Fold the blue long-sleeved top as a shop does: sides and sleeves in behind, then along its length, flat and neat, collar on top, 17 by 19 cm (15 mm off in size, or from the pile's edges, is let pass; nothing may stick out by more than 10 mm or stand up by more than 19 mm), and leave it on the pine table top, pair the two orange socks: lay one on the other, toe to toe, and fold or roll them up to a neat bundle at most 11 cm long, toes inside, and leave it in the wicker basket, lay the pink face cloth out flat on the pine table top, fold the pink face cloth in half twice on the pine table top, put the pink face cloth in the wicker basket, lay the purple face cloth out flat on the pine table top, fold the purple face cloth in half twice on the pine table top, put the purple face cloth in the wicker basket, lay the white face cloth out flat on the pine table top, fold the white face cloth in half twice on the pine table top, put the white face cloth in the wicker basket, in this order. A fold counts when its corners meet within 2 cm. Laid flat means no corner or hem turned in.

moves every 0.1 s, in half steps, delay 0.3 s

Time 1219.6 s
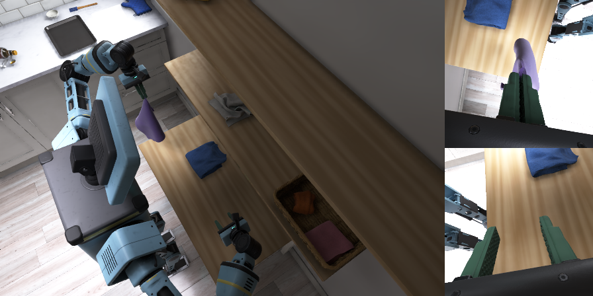C559 R490791341460565565585500552050e475751238 L406743463519596479415505447002e330729486

hold
hold
L516502471496500498500
L535504442492500496500
L542504432490500497500e532478504
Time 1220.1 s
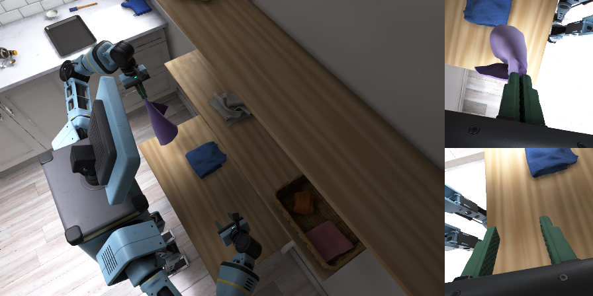C559 R490791341460565565585500552050e475751238 L406743463519596479415505447002e330729486

L543504434490500497500e532478504
L542504435492500496500e537478503
L540506436490500497500
L538506437489500495500
L540506439491500494500
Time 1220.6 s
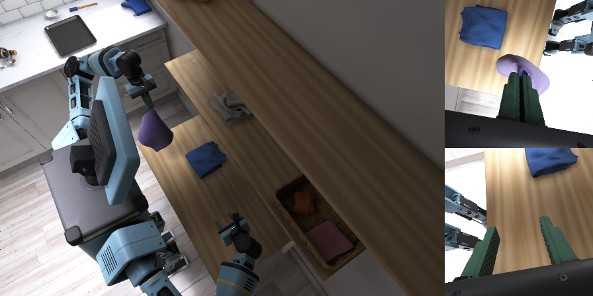C559 R490791341460565565585500552050e475751238 L416744447521594473415504447002e337725487

L540506439492502496500
L540508439490502497500e545482497
L538508440490500497500e544482495
L538506443492500496500e545484494
L538508443494500495500e550488493
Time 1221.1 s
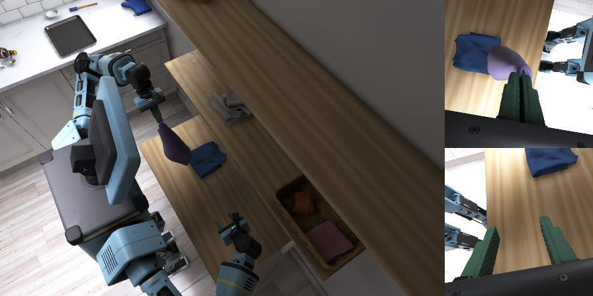C559 R490791341460565565585500552050e475751238 L427746430524591465415502448002e349721488

L538506443494500495500e552486489
L536510444493500498500e551484488
L537510446493500498500
L536508447495500496500
L534510445495500496500
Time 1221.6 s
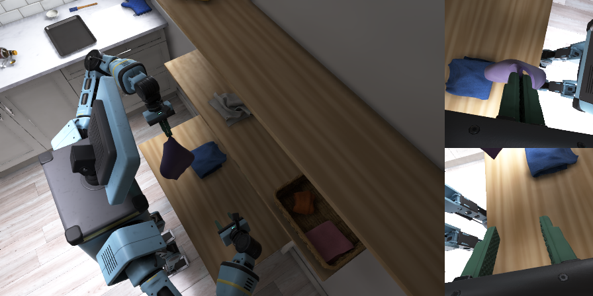C559 R490791341460565565585500552050e475751238 L437748414526587459415501447002e363716486

L536510447492500496500
L536512447492500496500e547492480
L534512448495500496500e545488477
L534510448495500496500e547492476
L533512451493500498500e545496477
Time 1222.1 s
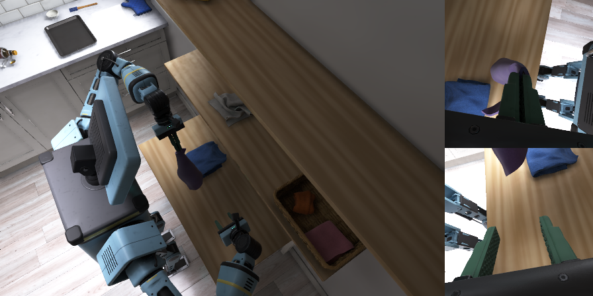C559 R490791341460565565585500552050e475751238 L448751399529584454415501448002e378713481

L531514455493500498500
L519506471
L506500491
hold
hold
